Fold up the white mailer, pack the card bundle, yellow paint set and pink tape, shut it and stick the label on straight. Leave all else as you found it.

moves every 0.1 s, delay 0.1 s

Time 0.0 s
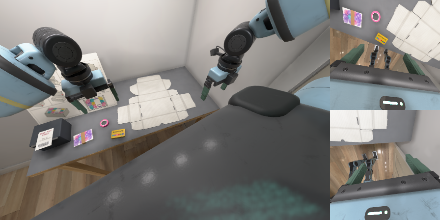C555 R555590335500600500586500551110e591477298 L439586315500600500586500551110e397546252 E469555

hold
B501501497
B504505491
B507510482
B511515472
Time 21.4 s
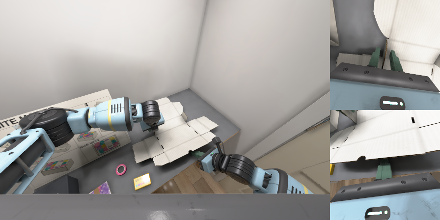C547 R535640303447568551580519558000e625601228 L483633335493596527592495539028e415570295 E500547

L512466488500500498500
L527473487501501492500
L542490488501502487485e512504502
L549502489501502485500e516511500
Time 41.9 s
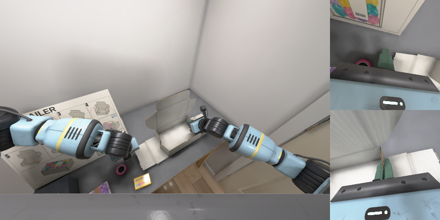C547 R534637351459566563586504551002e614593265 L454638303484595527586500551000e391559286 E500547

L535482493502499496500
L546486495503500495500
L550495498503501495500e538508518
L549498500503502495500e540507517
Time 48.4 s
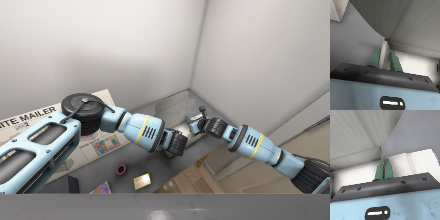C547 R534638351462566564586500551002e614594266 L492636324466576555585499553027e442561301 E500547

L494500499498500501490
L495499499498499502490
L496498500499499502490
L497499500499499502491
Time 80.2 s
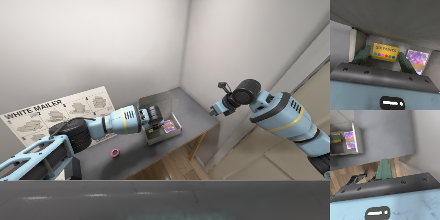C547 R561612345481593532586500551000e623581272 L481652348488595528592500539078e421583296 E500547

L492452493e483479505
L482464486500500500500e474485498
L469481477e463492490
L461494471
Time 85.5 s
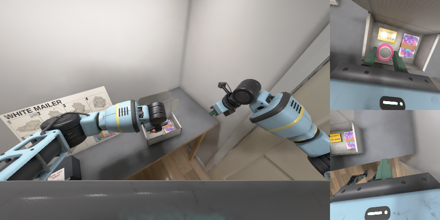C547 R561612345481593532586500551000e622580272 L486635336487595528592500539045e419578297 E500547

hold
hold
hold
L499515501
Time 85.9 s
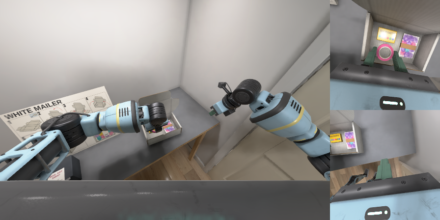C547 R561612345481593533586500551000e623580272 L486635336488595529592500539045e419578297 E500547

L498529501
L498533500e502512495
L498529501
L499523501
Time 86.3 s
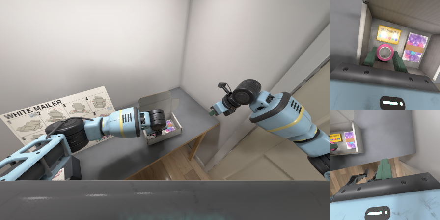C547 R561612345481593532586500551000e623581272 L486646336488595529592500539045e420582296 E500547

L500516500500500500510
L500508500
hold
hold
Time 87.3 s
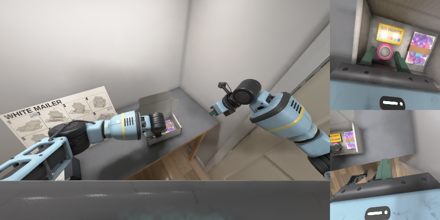C547 R561612345481593532586500551000e623580272 L485648336488595528592500539055e420584295 E500547

L496450502501505499500e487476507
L494459504504512498500e480480503
L492468506508520497500e471483497
L490472507509524497500e466484493
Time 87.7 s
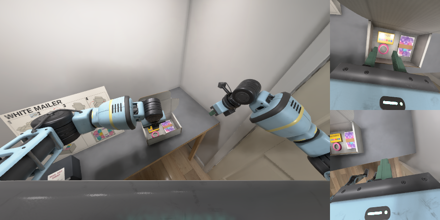C547 R561612345480593532586500551000e622581272 L484627337493594533595497530041e414574298 E500547

R497500500 L489472508509525496500e464484490
R486507500503501502500 L489473507509525496500e464485487
R474513501506501503500 L489472506510525496500e465485484
R470515502507501503500 L490474506509523496500
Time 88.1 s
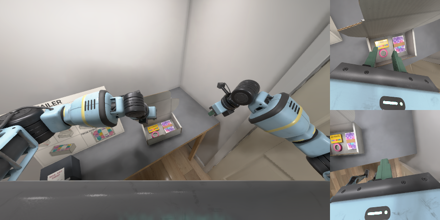C547 R558613345480592534586500551000e622582272 L479615340513588545599490492041e398567293 E500547

R471515501506501503500 L490476505508522496500
R472514501506501504500 L490475505508523497500
R472514501507501504500 L490474506509524497500
R471514501507501503500 L489477507509525496500
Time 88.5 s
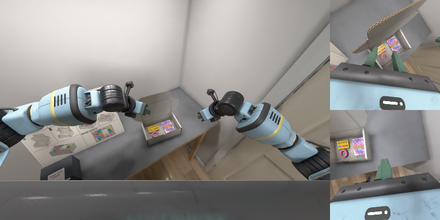C547 R547619345476588542587500550000e616589273 L475605342532582548591488461041e385561286 E500547

R470515501507501503500 L487481509509525496500
R470514501507501504500 L485485512509524496500
R472514501506501504500 L485490513509524496500
R474513501506501503500 L485492514509523497500
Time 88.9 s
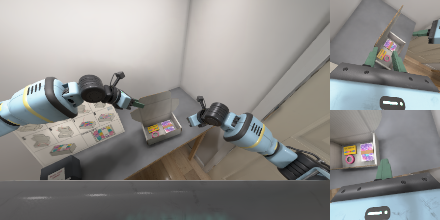C547 R532626346471580552588500548000e609597272 L469595347556572541566491425041e377558278 E500547

R475513501506501503500 L485493514509522497500
R483509501504501502500 L489495509506516497500
hold
R500500500
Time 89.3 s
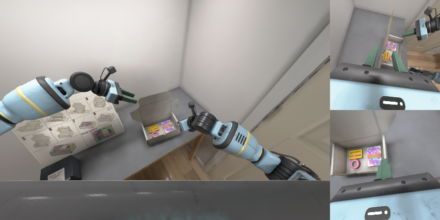C547 R522631346469575558588500547000e602603271 L463592352570565531542498409041e375560276 E500547

hold
hold
hold
R500503500 L510508503
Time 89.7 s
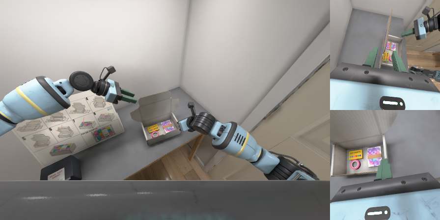C547 R522631346469574559588500547000e602603271 L463591352571564529539498408041e375560276 E500547

R500506499 L520516506501500500500
R500508499 L524521507
R500507500 L521518507500500500460
R500506500 L512511504
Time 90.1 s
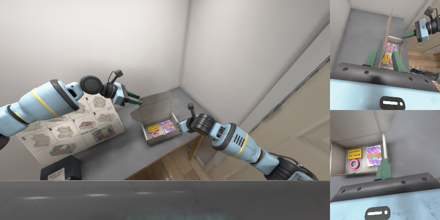C547 R522633346469575559588500547000e602604270 L469596354571564529539499408041e380563280 E500547

R500505500
R500508499 L500500500
R500511499 L500500500502499501500
R500508500 L501501498513499506500
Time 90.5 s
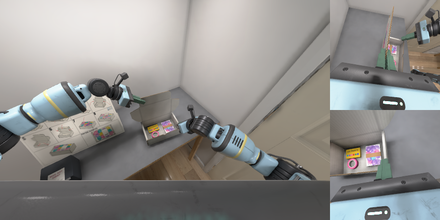C547 R522636346469574559588500547000e602605269 L473600355571564529539499408003e382565282 E500547

L502502496523500510500
L502502495526500511500e491494493
L502503496525500511500e494502493
L501504497525500511500e498520490
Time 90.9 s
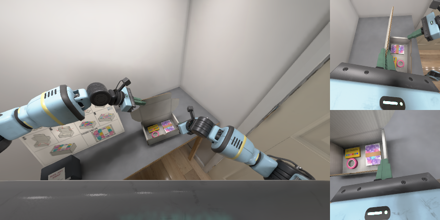C547 R522637346469574560588500547000e602605269 L474600354563561547538529412002e379563280 E500547

L501504498526499512500e500529489
L501505499527499512500
L501505499528499512500
L501506499528499513500
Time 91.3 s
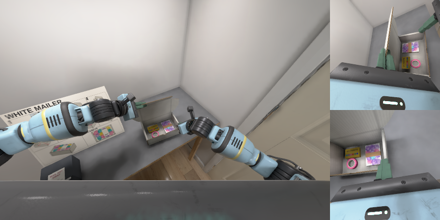C547 R521637346468574560588500547000e602605269 L475601351554548569530566431002e378573275 E500547

L501506499529499513500
L501507500529499513500
L501507501529499513500
L500506502528499512500
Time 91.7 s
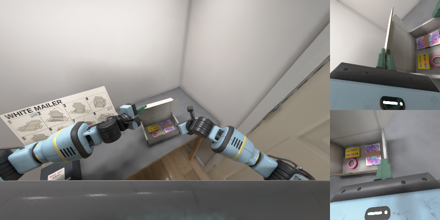C547 R521637346468574560588500547000e602605269 L475603350548527583517591461002e381587267 E500547

L499506502527498511500e513528482
L499505502526498511500
L499504502524498510500
L499504502523498509500
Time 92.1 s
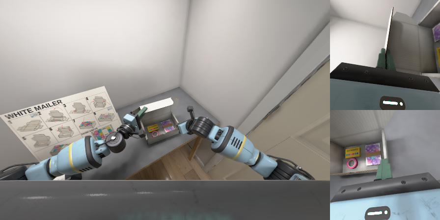C547 R521637346468573560588500547000e602605269 L476606350546499589499600502002e386599260 E500547

L499502502514499506500e511515491
L500498501497499499500
L500495500484499493518e494492505
L500493500479499490500e488482514
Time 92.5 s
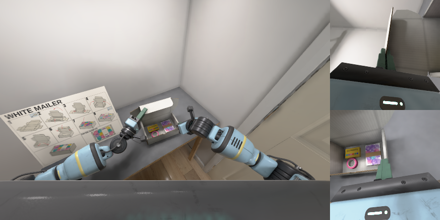C547 R521637346468573560588500547000e602605269 L475608350547485587491597521002e389605255 E500547

R501503499498499499530 L501495500478499490530e488477518
R502488503498495499500 L501497500475500490500e487471521
R503470508497491498500 L499494500473500489516
R502458514496484496500 L490489488473500488500
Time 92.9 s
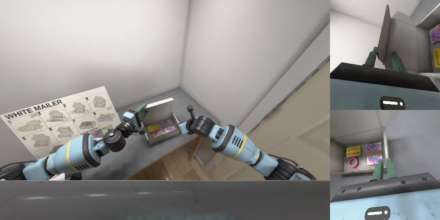C547 R522636346467575558587500550019e603604270 L475605350545509589506599487041e384595263 E500547

R501458518494477495500 L479484471474500489500
R502459519494474495500 L477488474474495489500
R503461519494474495520 L481496490474490489500e489476503
R502470522496474497500 L486502501475487490500e497483509
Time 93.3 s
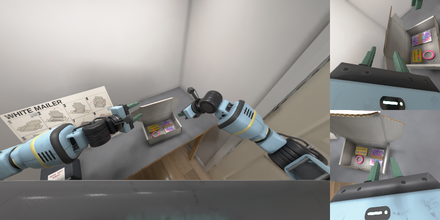C547 R523617354457581540568499574030e605589283 L468599342546535581523584451051e374580263 E500547

R501478527498473499500 L487503504477487491500
R499484529499473499500 L487503503477487491500
R498487529500474500500 L486504502475486490500
R499497526500478500500 L486502503476486490500
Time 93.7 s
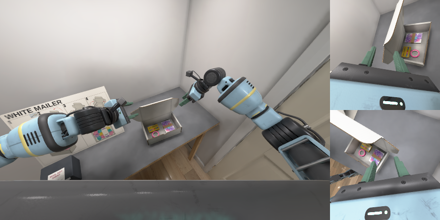C547 R523607365449584517533501594050e596577295 L462600342538557573546557432051e373574267 E500547

R501508522500482500500 L487502502477487491500
R501510513500489500500 L488503501477487491500
L488502501476487490500
L489509500479489492500
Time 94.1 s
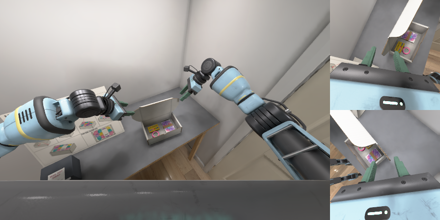C547 R523608374446584502506502600050e582570302 L456601343534575556567523429051e374570270 E500547

L492517500485492494500
L496516500491495496500
hold
hold
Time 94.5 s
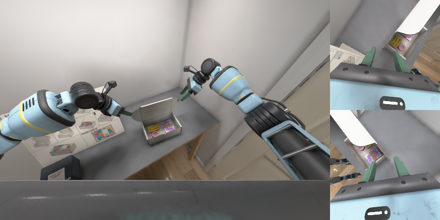C547 R523608374446584502506501600050e582570302 L452606343536584541577499436051e375571271 E500547

L500500500
R500501500 L500501501
R494510501 L504511505
R488521503500501500500 L509522510500499501500
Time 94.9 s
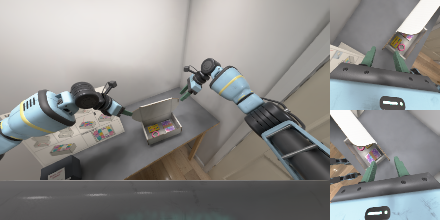C547 R523608375446584503507501600050e582570302 L452607344536584541577499436051e375571271 E500547

R485528504500502500500 L512527513e513511510
R485527504501502500470 L512525513501498500470e512510509
R490518499 L509516505
R498506494500500500460 L506506495500500500460
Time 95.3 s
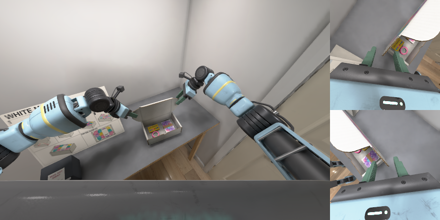C547 R517618376446584504508501600040e576573302 L457617349534584542578500437042e380575275 E500547

R502499491 L506499492500500500472
R502500490 L507500492500500500500
R502501494 L503501495
hold
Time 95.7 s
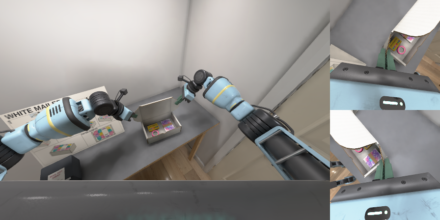C547 R517620372446584504508500600002e580576300 L460618346534584542578500437003e381577275 E500547

R499500499
hold
hold
R499500497500512500500 L503500498500487500500
R498500494500525500500e526512487 L506500497500475500500
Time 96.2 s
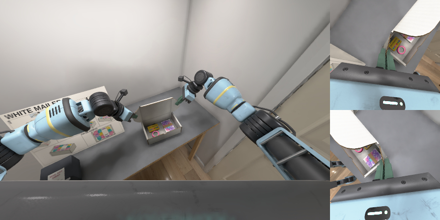C547 R517620372446584504508500600002e580577300 L460618346534584542578500437002e380577275 E500547

R499501492500529500500 L509500496500471500500
R499501492499528500500 L509500497500470500500
R497501493499528500500 L508501498499470500500
R496501495499529499500 L508501499500470500500
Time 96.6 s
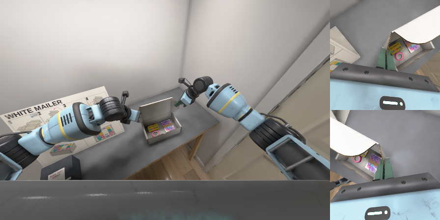C547 R516620369452584526547500588002e590582295 L463618344514584553597500474002e388582279 E500547

R495501495499529500500 L508501500500470500500
R496502495499529500500 L508501501500470500500
R495502496499529499500 L507501502500470500500e536507515
R496503496500527500500 L506501501501473500500e533505513
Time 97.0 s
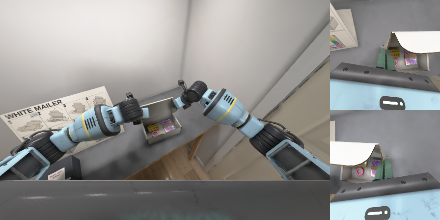C547 R514619366467583544580500560002e590586293 L467618344489584554598500519002e403588286 E500547

R501507493508517505500 L506505495510483503500e521508504
R507511488518506509500 L506509487519494508500
R511514486522502510500 L506511484523499510500
R511515487522502510500 L505513485523499511500
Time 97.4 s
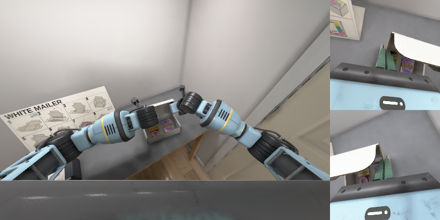C547 R513621362473573563592500539002e592593286 L470620342471573561590499544002e413591288 E500547

R510517490522502510500 L504515487523499511500
R510518492523502510500 L503516488523499510500e512512495
R509518493522502509500 L503516489523500510500e513513493
R508518494521502509500e483538445 L502516491522500510500e514519487
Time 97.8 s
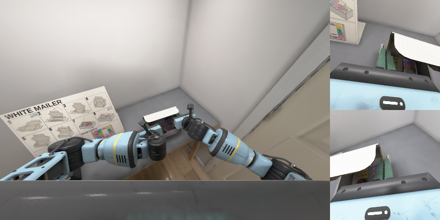C547 R515626356463540584592502539002e600607267 L473626336461541582590498543002e417597285 E500547

R507514496513502506500e480530456 L501510493515499506500e509516487
R506510498504502501500 L499505496506499502500
hold
hold
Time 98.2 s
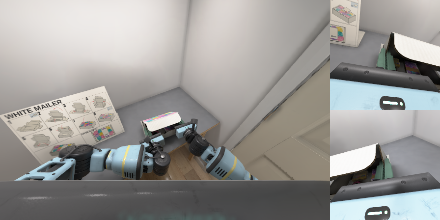C547 R516631353460518590591502540002e594618251 L474630334458520589590498543002e422603282 E500547

R504504502499502500520
hold
hold
hold
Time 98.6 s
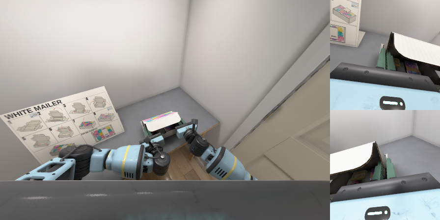C547 R517631354461518590592502540017e594619251 L474630334458519589590497543002e421603281 E500547

R500500500
R505497488
R512494472
R516493463
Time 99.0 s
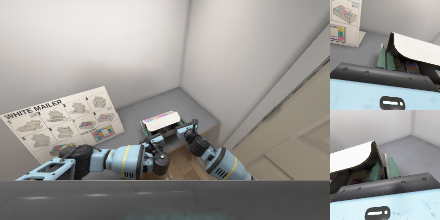C547 R518631351461519590592503539022e596619249 L474630333458520589590498544002e422603281 E500547

R516491461500500500478
R510483465497498498500e529487487
R502472471493496496500e532479509
R491467482489494493500e523476533
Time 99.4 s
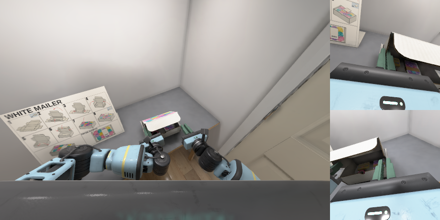C547 R524626335461521589592502540002e607616239 L474630334458519589590498543002e421603281 E500547

R481468492484492491500e509475552
R474476505482493490500e490480562
R468488521483496490500
R473502524487498492500
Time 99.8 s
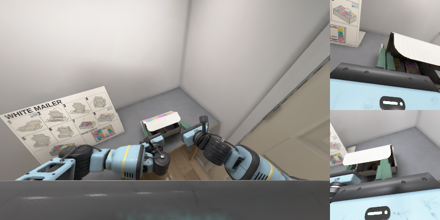C547 R518613331457544579588501547000e610606258 L474630334458519589590498543002e421603281 E500547

R486512513
R497515503498500500500 L500500499501500500520
R501508500
R500502501500500500500
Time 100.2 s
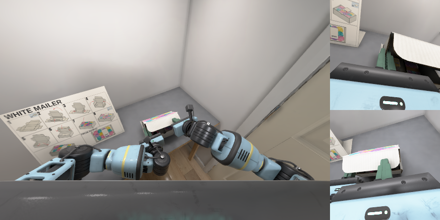C547 R511616338460556572587500549000e602606268 L474630333458519589590498543011e421603281 E500547

L500500501
L504498492e502506494
L512495477e506522477
L517493465e511534462
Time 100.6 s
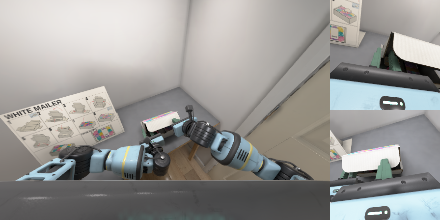C547 R511617338460556572587500549000e601606268 L474630332458519589590497543022e422604280 E500547

L517492461e514534457
L502490465e502527457
L476488471500500501500e477519457
R500500500 L464488485495504501478e462509463
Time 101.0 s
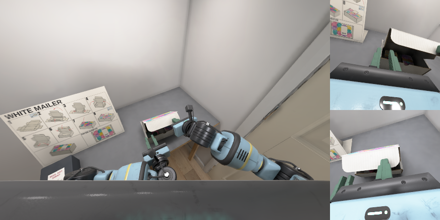C547 R511617338459556572587500549000e601606268 L479626317458519589590497543022e425618263 E500547

L472490504488512500500e460500475
L485492518483517500500e465494485
L492494522481519500500e470489498
L494494523480519499500e471483510
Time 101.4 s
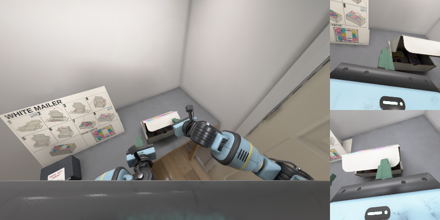C547 R511617338460556572587500549000e602606268 L468622317472534590596503529000e410619251 E500547

L494494524479520499500e477485509
L494493523479521499500e481486509
L494495520479520500500
L496495520480520500500
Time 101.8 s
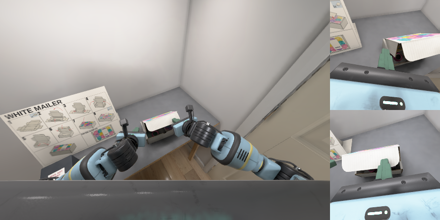C547 R511617338460556572587500549000e602606268 L465619327499561579600506497000e399612255 E500547

L498494521480520499500
L509495523481517500500
L527498529485514503500
L540502532489512504500
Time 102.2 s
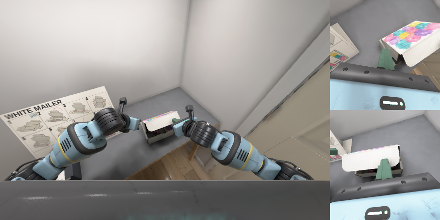C547 R511617338460556572587500549000e602606268 L465616337518581556595501468000e396602267 E500547

L542503532491510504500
L541502532491510505500
L543502533490511505500
L537511528492509504500
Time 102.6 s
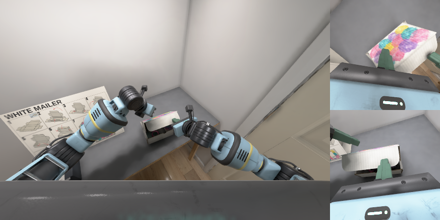C547 R511617338460556572587500549000e602606268 L483617351521590539588501452000e415596285 E500547

L524527518495506503500
L512533509
L504526503
L500516500500500500500
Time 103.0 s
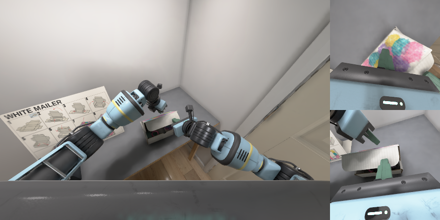C547 R511617338460556572587500549000e601606268 L494626360520594528582500443000e429591292 E500547

L499508500
hold
hold
hold
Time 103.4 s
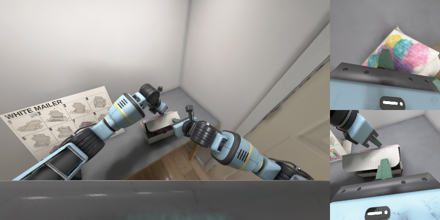C547 R511617338460556572587500549000e602606268 L495629361520594528582500443000e430593292 E500547

hold
hold
R500500502
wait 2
R499500501
hold
R499501501501500501500 L499504499
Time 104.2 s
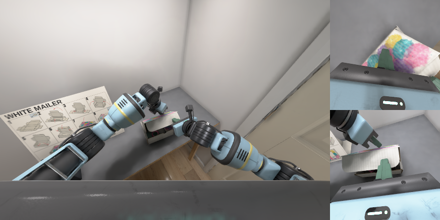C547 R511617338460556572587500549000e601606268 L495629361520594528582499443000e430593292 E500547

R497509502505498503500 L496503498500498501500
R495516504509497505500 L494503497500496501500
R495517506510498505500 L495503498
R495513508509499505500
